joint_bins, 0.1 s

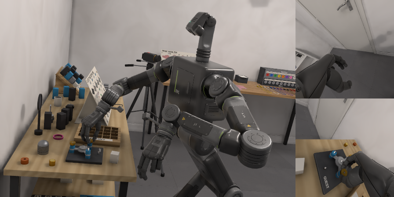R joints 47 42 -65 113 33 -68 46, 453 -116 66, 0 0 -100, 94 35 0, 17, tips 16 30 124, 24 61 125, 6 64 125, -9 40 59, -21 39 53. L joints 33 69 -46 137 32 -98 92, 358 323 133, 0 0 -100, -81 -59 0, 45, tips 15 -17 124, 24 -77 126, 7 -76 126, -10 -40 66, -22 -39 60. Torso joints 332. Base. Camera 832 1214 690, -42 -87 -27, -91 40 14

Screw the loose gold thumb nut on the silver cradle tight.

125 124 130 130 117 116 144 6 128 128 128 128 128 128 128 128 128 128 128 128 128 128 128 128 128 128 128 128 128 128 120 128 128 128 128 128 128 128 128 128 128 128 128 128 128 128 128 128 128 128
